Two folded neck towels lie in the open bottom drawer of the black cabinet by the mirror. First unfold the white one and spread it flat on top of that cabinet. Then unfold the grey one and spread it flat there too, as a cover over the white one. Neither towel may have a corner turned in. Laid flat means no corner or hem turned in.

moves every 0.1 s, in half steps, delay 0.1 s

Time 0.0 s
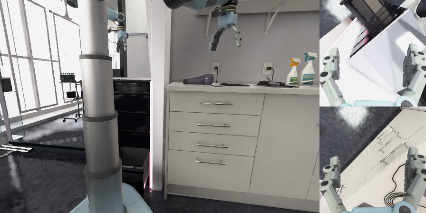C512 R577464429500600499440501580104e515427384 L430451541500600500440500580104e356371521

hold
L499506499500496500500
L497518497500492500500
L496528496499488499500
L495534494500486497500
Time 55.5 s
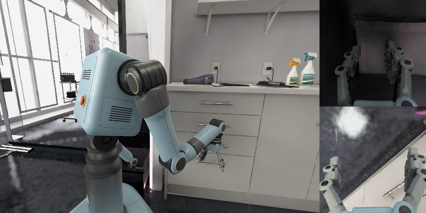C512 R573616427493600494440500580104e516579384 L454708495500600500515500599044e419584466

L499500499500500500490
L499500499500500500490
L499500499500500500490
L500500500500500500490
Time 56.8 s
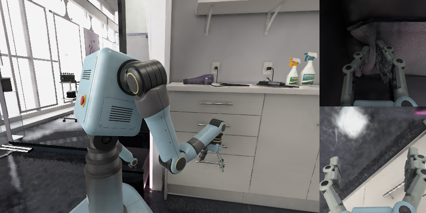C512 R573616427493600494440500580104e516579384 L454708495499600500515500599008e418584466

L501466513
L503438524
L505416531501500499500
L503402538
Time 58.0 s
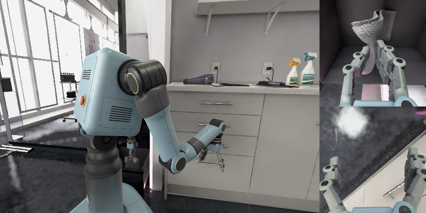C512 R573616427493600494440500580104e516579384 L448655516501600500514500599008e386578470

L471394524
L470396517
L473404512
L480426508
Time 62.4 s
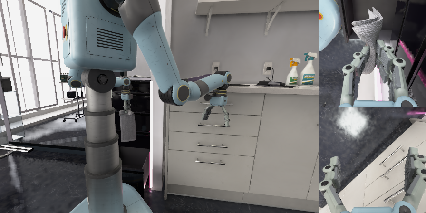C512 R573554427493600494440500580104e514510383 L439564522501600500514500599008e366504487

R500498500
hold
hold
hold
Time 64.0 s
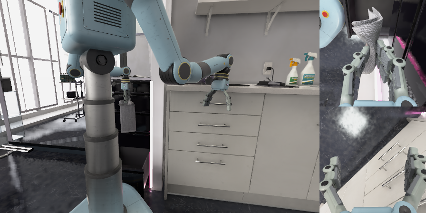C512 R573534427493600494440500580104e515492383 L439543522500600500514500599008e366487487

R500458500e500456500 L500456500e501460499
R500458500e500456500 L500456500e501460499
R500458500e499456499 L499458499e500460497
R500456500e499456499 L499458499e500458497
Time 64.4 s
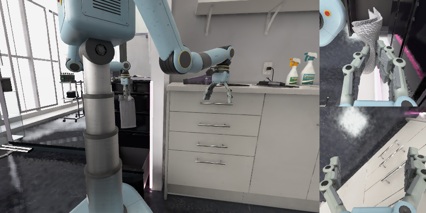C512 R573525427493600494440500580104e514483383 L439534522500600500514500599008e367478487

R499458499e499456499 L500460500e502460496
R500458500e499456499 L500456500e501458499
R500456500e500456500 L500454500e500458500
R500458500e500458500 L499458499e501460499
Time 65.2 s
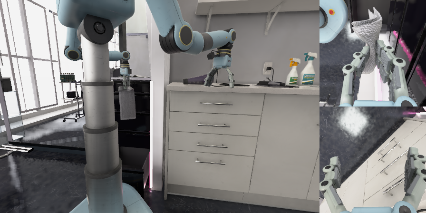C512 R573506427493600494440500580104e514462383 L439515522501600500514500599008e367458486

R500458500e500458500 L500458500e501458499
R500458500e500458500 L500458500e501458499
R500458500e500458500 L499456499e500458500
R500462500e499458499 L499460499e500460497
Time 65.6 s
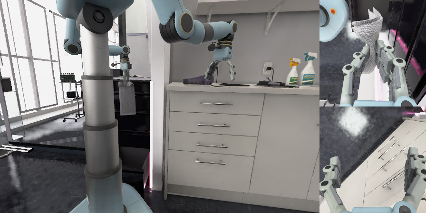C512 R573498427493600494440500580104e514455383 L439508522501600500514500599008e367452486

R499468499e499458499 L500468500e504464493
R499478499e499468499 L500478500e504474493
R499488499e499484499 L500488500e502486496
hold
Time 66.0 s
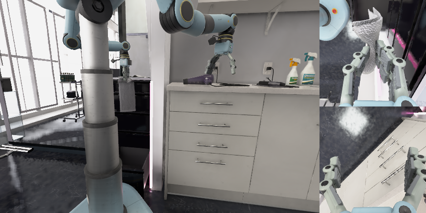C512 R573493427493600494440500580104e514447383 L439502522500600500514500599008e367444485

hold
hold
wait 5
L500482503
L501462507503500500500
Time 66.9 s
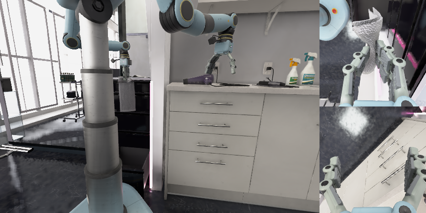C512 R573493427493600494440500580104e514447383 L439502522500600500514500599008e367444485

L502436514506500500500
L504416519506500500500
L506400521506500500500
L505392523507498499500
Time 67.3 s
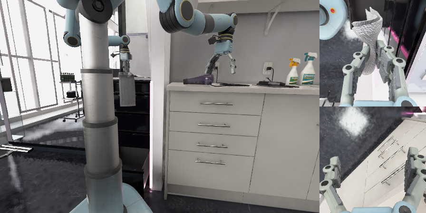C512 R573493427493600494440500580104e514447383 L440490525501600503514497599008e365438492

L506390527507498499500
L505394531506500500500
L506396538504500499500
L507398546
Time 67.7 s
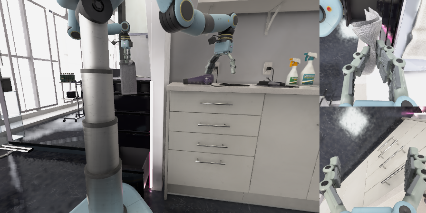C512 R573493427493600494440500580104e514447383 L440467530501600508514492599008e362422509

L508400550503500500500
L508402553503500500500
L505406558504500499500
L501412565504500499500
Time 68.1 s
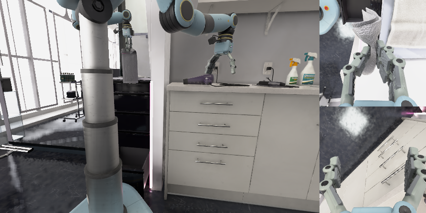C512 R573493427493600494440500580104e514447383 L442444541501600510514490599008e365403522

L493434580506506500500
L487458597508512500500
L479480607510514502500
L475490611511514503500
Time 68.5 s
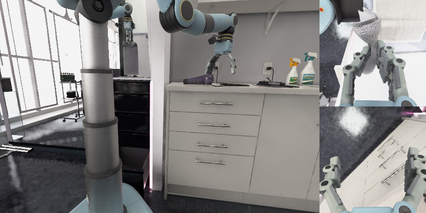C512 R573493427493600494440500580104e514447383 L441432556502599512518488598008e368400525

L474494609511516503500
R501500499 L475496611511516503500
L479498613513514502500
L486502611516512502500
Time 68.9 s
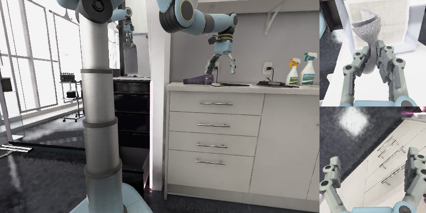C512 R573493427493600494440500580104e514447383 L436430579502599517528483594008e374403527

L495506612520508501500
L502510613524504499500
L508510613527502499500
L509512609527500499500
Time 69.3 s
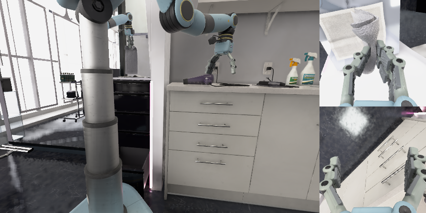C512 R573493427493600494440500580104e514447383 L434430603505596527533473590008e387408529

L511514599526500498500
L509518580521500499500
L502528531511500500500
L496540481499500501500
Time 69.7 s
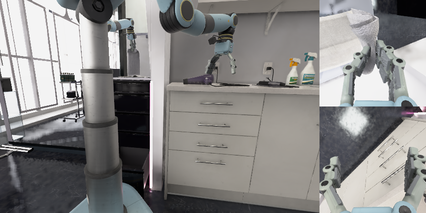C512 R573493427493600494440500580104e514447383 L437433623506591541532459586008e400407531

L493548452492498500500
L492550445490494498500
L491556440489490497500
L492562433485486495500
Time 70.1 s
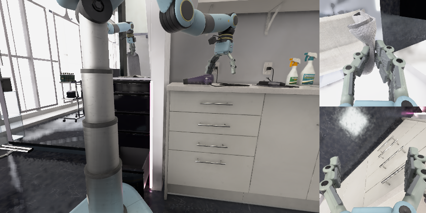C512 R573493427493600494440500580104e514447383 L435442616505592538530462587008e393412528

L490568427483484497500
L488574423482486498500
L489578420479488498500
L487578422479488498500
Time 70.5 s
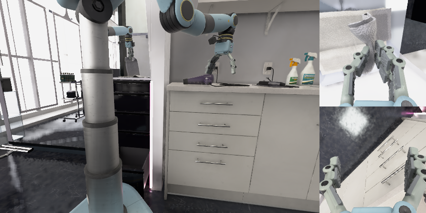C512 R573493427493600494440500580104e514447383 L434456602503596529521471593008e383417523

L488572429479490501500
L491566437476492501500
L493562446473494503500
L492560450472498505500
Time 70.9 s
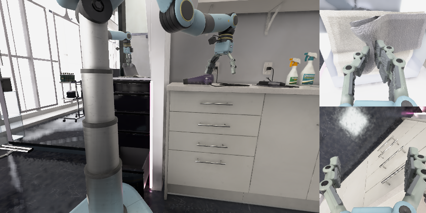C512 R573493427493600494440500580104e514447383 L431472587502599515515485598008e377421519

L493558452470500503500
L492554453470500503500
L494544462476498503500
L495532472483500502500
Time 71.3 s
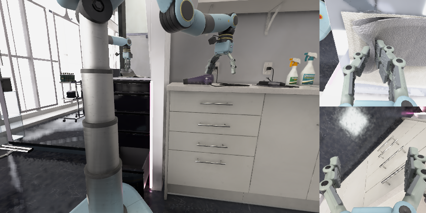C512 R573493427493600494440500580104e514447383 L430485576499600492514508599008e383427516

L498516486491500503500
hold
hold
hold
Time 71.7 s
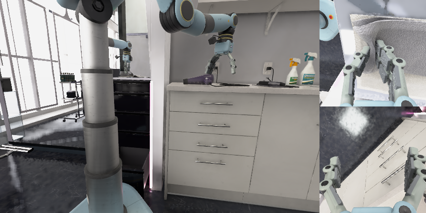C512 R573493427493600494440500580104e514447383 L430488574498599487514514598008e385428516

hold
L499498493499500499513
L498496486499500499536
L496496484
L496494484500500500533
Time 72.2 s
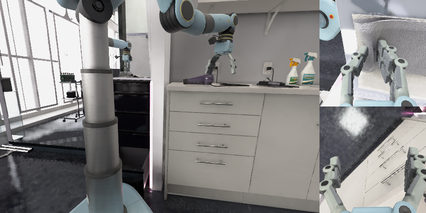C512 R573493427493600494440500580104e514447383 L429488572498599486514514598022e383428515

L499492487501496499500
L499490493504492499504
L499484496513482499500
L500478500518472499497
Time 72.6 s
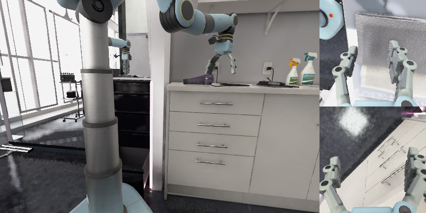C512 R573493427493600494440500580104e514447383 L429487570499599488511512599054e379427515

L498480510514460498500
L496486523506452495500
L493494534500446494500
L492500538496444493500
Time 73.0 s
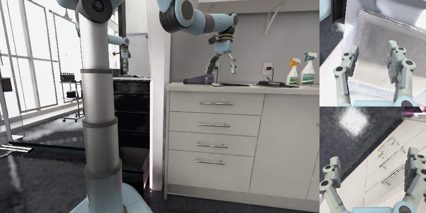C512 R573493427493600494440500580104e514447383 L428483572502600498484503599051e373423515

L493502539495444491500
L490502539495444494497
L492502538495444494500
L493502539496444493496
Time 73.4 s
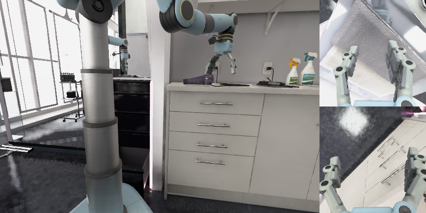C512 R573493427493600494440500580104e514447383 L427484580508600495446508584051e376422517

L493502539496444493500
L490502536495446494500
L493502531495446494500
L495506527497448494500
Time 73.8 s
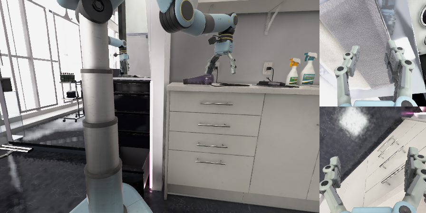C512 R573493427493600494440500580104e514447383 L425484590516599495415516551047e382420520

L492518529496454496500
L489530532494462497500
L492532527496470498500
L495528515497480500500
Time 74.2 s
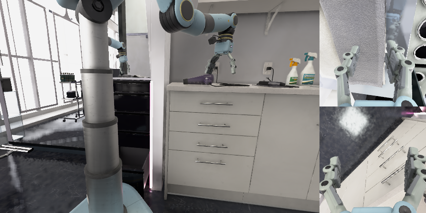C512 R573492427493600494440500580104e514447383 L424488595520598497405520523047e387420522

L497516506500490500500
hold
hold
L499498501500500500500
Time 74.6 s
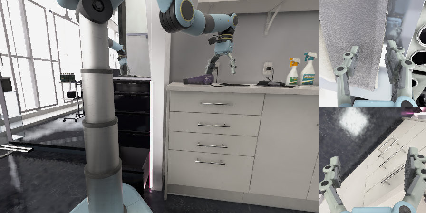C512 R573493427493600494440500580104e514447383 L424492597521598497403521514047e391420523

hold
hold
L501500499
hold
L501502499
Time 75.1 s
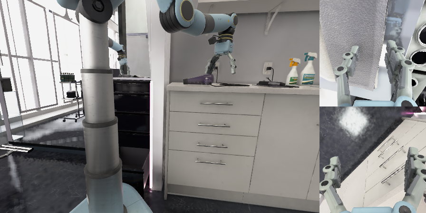C512 R573493427493600494440500580104e514447383 L424492597521598497403521514047e391420523

hold
L503502497
L506502497500500500489
L506502497
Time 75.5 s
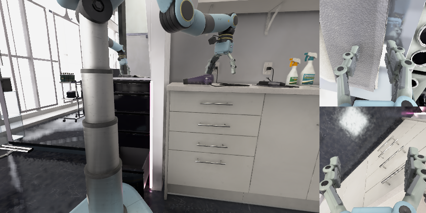C512 R573493427493600494440500580104e514447383 L424492597521598497403521514047e391420523

L507500499500500500482
L507502499
L509502497500500500487
L509502497
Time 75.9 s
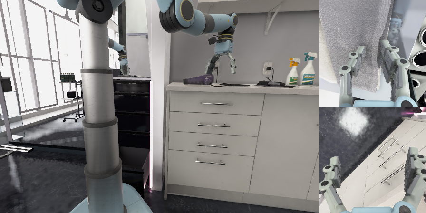C512 R573493427493600494440500580104e514447383 L425493597521598497403521514027e392421523

L507502499500500500480
L504502499
L504500499
L504500499
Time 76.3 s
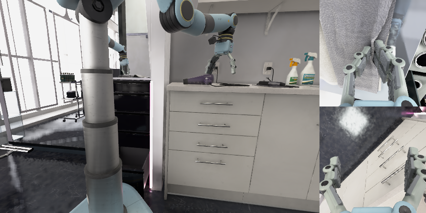C512 R573493427493600494440500580104e514447383 L427493597521598497403521514004e394421523

L506500497
L506500497
L506500497
hold
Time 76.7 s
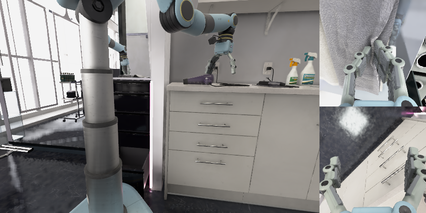C512 R573493427493600494440500580104e514447383 L428494597521598497403521514003e394422523

hold
L500498500
hold
hold
hold
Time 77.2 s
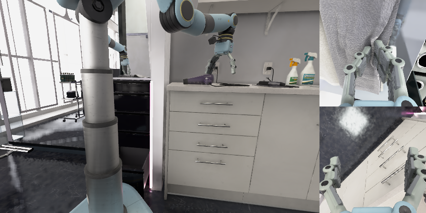C512 R573493427493600494440500580104e514447383 L428493597521598497403521514003e394422523

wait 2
L501494499501500507500
L503488500502502517500
L506478497503504530500
L509472497504504540500
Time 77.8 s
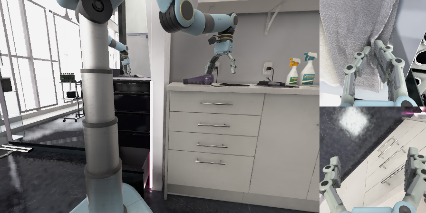C512 R573493427493600494440500580104e514447383 L429492597513599498402513515003e395422523

L511468498507504548500
L517468498507502551500
L524472497507502554500
L534476493507500554500
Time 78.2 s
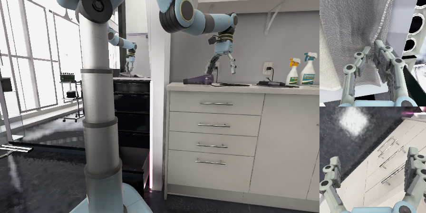C512 R573493427493600494440500580104e514447383 L432485596474597503405474516003e412423522

L554478488507500546500
L574482485506502530500
L591496483501502504500
L601514482496500479500
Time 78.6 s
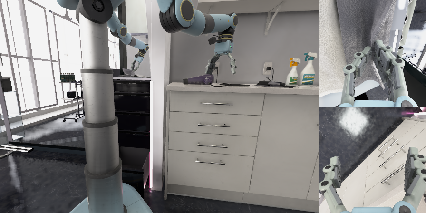C512 R573493427493600494440500580104e514447383 L444482594454589507413454515004e429419521

L605528481496500460500
L604534482496500452500
L597536483496500452500
L585534486499500458500
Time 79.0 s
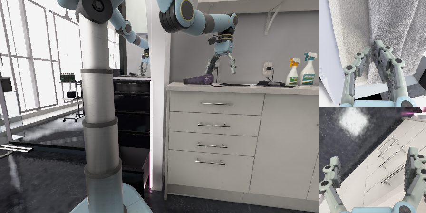C512 R573493427493600494440500580104e514447383 L466487590480598504403479516003e437415520

L564530489500500467500
L543524493502502479500
L521512496502502487500
hold
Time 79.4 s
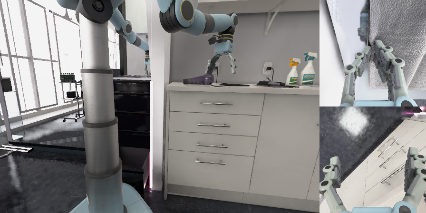C512 R573493427493600494440500580104e514447383 L478493588500600504401499517003e438416520

hold
hold
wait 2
L501498499500498500512
L504496499499496499523
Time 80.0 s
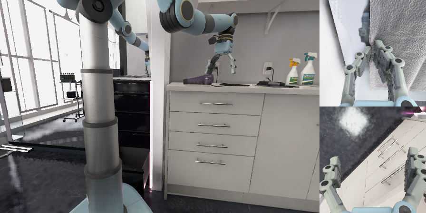C512 R573493427493600494440500580104e514447383 L478493588501600504401501517003e437417519

L504494499499496496500
L504492499499496496522
L500486497497498497500
L496474496497500497511
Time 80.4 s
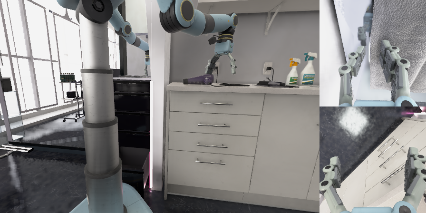C512 R573493427493600494440500580104e514447383 L479492588503600503401503514032e437418519

L489458491496500498500
L482444484496500498514
L470444471496498498500
L455452455497500500511
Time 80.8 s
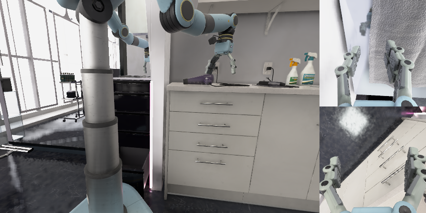C512 R573493427493600494440500580104e514447383 L477484586505600501401504514049e431422518

L440462441
L431466433499500501510
L429468427
L430468426496500501510
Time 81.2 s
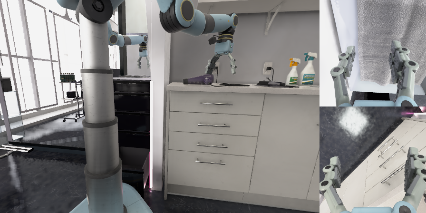C512 R573493427493600494440500580104e514447383 L466476575504600501401504514066e411433514

L433468423
L438470422497500503513
L448474412
L458478405497500503514
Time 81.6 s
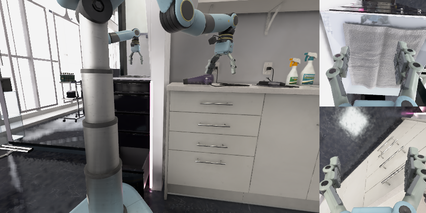C512 R573493427493600494440500580104e514447383 L450469557503600501401502513087e381431512

L468482407497500503500
L475486414497500503507
L481490433497500503500
L487492454497500503500
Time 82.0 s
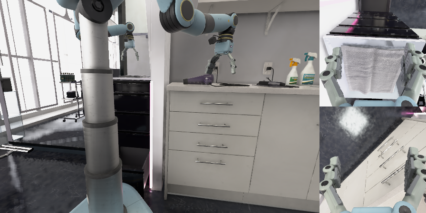C512 R573493427493600494440500580104e514447383 L444466540501600501401501513100e370425511

L494496479
L499498493
hold
hold
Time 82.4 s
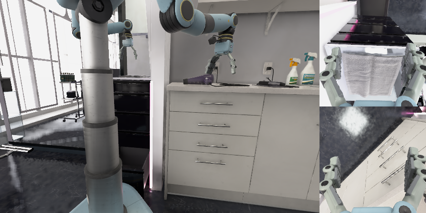C512 R573493427493600494440500580104e514447383 L442465534500600500401500513100e367423511

hold
hold
hold
hold
